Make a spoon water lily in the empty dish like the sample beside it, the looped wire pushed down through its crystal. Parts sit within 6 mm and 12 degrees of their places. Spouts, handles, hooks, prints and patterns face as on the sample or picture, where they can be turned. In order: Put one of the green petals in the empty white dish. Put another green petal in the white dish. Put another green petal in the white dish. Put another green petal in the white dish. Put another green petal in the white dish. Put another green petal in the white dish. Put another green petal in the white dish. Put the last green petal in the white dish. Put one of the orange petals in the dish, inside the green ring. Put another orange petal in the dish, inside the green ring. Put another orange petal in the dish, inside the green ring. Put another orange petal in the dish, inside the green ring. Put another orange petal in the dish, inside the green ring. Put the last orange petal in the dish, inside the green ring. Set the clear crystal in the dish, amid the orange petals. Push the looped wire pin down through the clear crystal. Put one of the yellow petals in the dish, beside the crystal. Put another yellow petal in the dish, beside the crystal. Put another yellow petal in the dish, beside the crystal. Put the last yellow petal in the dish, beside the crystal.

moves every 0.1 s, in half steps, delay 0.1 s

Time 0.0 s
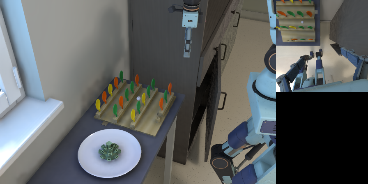C539 R554684556501600500512500599138e602563503

hold
B500501500
B501503499
B501506498
B502509497
B502511496
B503514496
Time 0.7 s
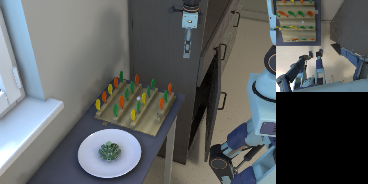C539 R554684554501600499513500599138e602563501

B504517495
B505520494
B505522493
B505524492
B505526491
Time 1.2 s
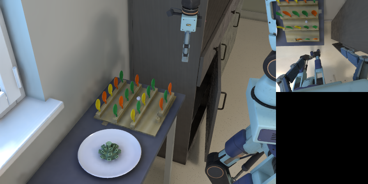C539 R551684546501600499515500599138e599563493

B506528491
B507530491
B507532490
B507534489
B508535488
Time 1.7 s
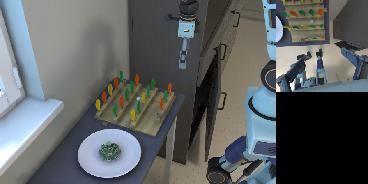C539 R548684534501600499519500598138e593563479

B508536488
B508537488
B509538488
B509539488
B509539488
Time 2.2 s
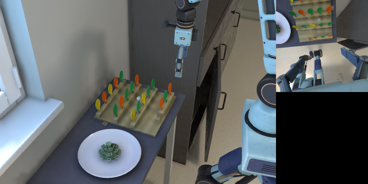C539 R544684520500600499523500597138e586563461

B509539487
B509539487
B508539488
B508538488
B508538488
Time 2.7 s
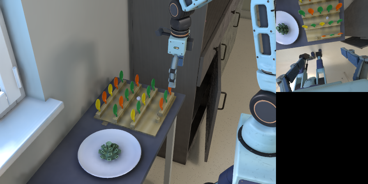C539 R537684502501600499528500596138e577563443

B508536488
B508535488
B508534489
B508533490
B507532490
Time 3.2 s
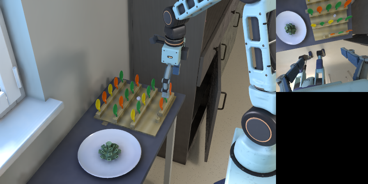C539 R532684488500600499532500595138e568563426

B506530490
B506527491
B506525492
B505523493
B504521493
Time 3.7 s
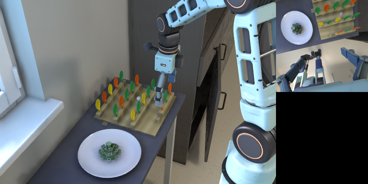C539 R525684475500600499535500594138e560563413

B504518494
B503516495
B503513496
B502510497
B502507498
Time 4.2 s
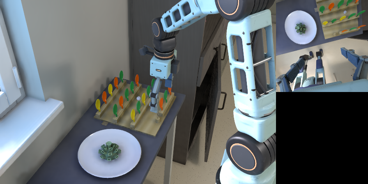C539 R522684468500600499537500593138e556563405

B501505499
hold
hold
hold
hold
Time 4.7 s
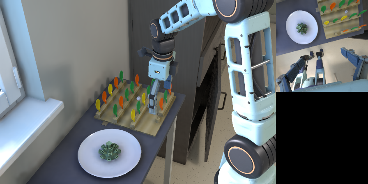C539 R521684467500600499538500593138e554563404

hold
R503488510501500502500
R508482522503500503460
R516500549502500506460
R525524575503500510460
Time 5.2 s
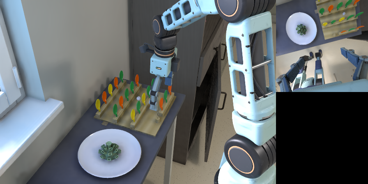C539 R522682470499600501538500593134e555563403

R529540590504500512460
R532544593506500513460
R530544594509500514460
R530546594510500515460
R530546594510500518467
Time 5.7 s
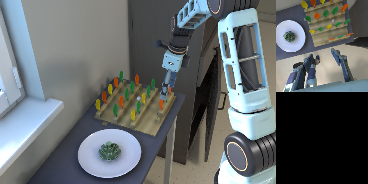C539 R530693495487599505538501593067e554570421

R531546596508502519500
R529548593509502521500
R524554586512500524500
R517564571514500527500
R508566551514500530500
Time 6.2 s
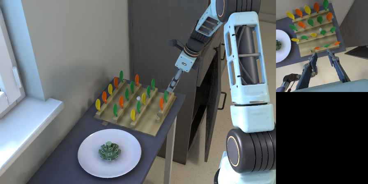C539 R537707519467594512538501593041e564583442

R499554527513500525500
R496540514511502520500
R494522505507502512500
R497510500504500507500
hold
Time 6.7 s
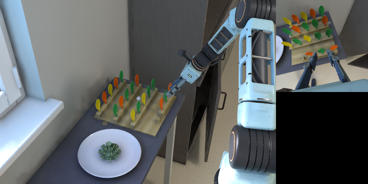C539 R537719525451585520538500592041e581594452

R500500500500500500500
hold
R500500500
hold
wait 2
R493510504
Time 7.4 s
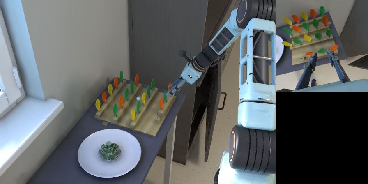C539 R537719525450584520538500592041e582595452

R485518504
R482524507
R484524505
R487522506
R488518504
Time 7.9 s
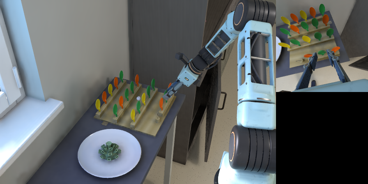C539 R534724526450584520538501593041e581599455

R493510504
hold
R500500500
R502500499498500501488
hold
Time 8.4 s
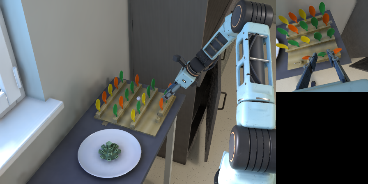C539 R532726527450584520538500592041e580601456

hold
hold
hold
hold
hold
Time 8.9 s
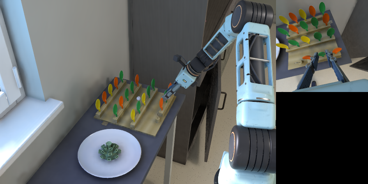C539 R532726527450584519538501592030e580601456

hold
R498480501
R496454501500502500500
R493428495497506500500
R490418488492512499500
R485428479484520500500
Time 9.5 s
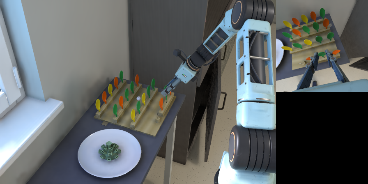C539 R532717527450584520540502592030e578595452

R482448471480528501500
R483468467477530501500
R483478467479532499500
R483486467479532499500
R485488466479532499500
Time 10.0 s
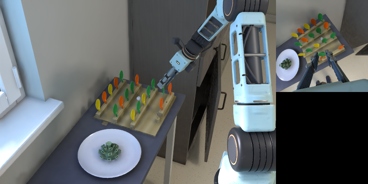C539 R527704519455588517562517577030e568583442

R485490466479532499500
R485494466480532498500
R485496466482532497500
R485498466480534498500
R485500466480534498500
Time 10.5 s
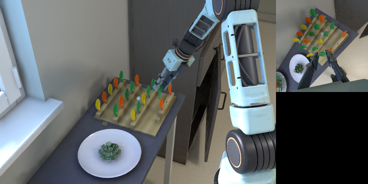C539 R523701509462591513582528550030e560578436

R485502466482534497500
R485500466483534498500
R485498466483534498500
R485500466483534498500
R484502464484534500500
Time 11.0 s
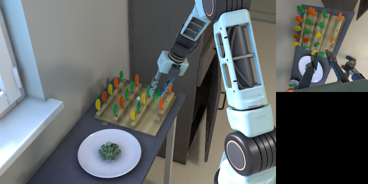C539 R520701500467594509594531515030e553576430

R484500464484534500500
R486500467484534500500
R485502466484534500500
R485500466486536501500
R484498464486536501500
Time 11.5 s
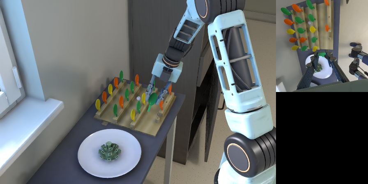C539 R515701490470595505593530479030e548574424

R485500466486534501500
R484502464486534501500
R485500466487536500500
R485500466486536501500
R485500466487536503500
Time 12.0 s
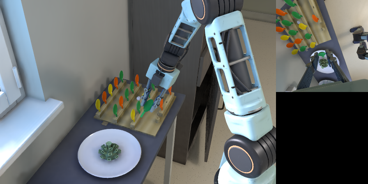C539 R511701480471596503580526445030e545571418

R484500464487536503500
R484500464487534503500
R485500466487534503500
R485502466487536503500
R485504466485536504500
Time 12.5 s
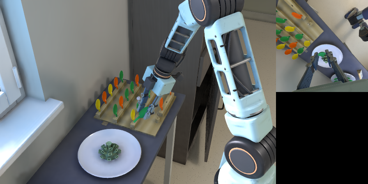C539 R507701471469595501555519419030e543569413

R485508466485534504500
R485516466485534504500
R485526466485534507500
R485540466485534510500
R485558469486532514500
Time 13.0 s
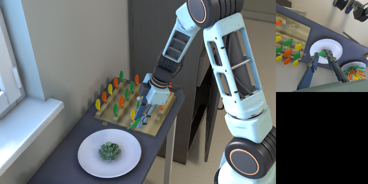C539 R503705461465594499524508403030e542569411

R489580473487524516500e479540563
R493592482491516518500e475556583
R495582491494510515500
R500560497497504513500
R500536500
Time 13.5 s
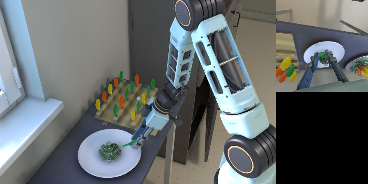C539 R500725455453588498503499400030e537580428

R501516502
R500504500501500502500
R500500500
hold
hold
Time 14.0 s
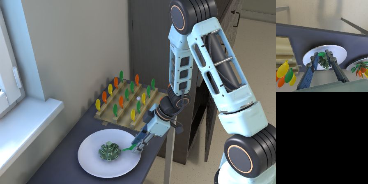C539 R500730455449586498503500400030e535585433

hold
R496500501
R493502501500500497500
R492502499
R493502498
R494502499
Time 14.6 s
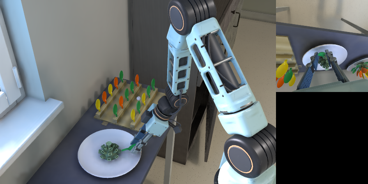C539 R498731455451587498503500400030e535585432

R493504501
R490506500
R487506500
R486506499
R487504500
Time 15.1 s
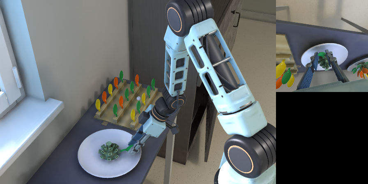C539 R496732455451587498503500400030e533586432

R493502501
hold
hold
R497500500498500501510
hold
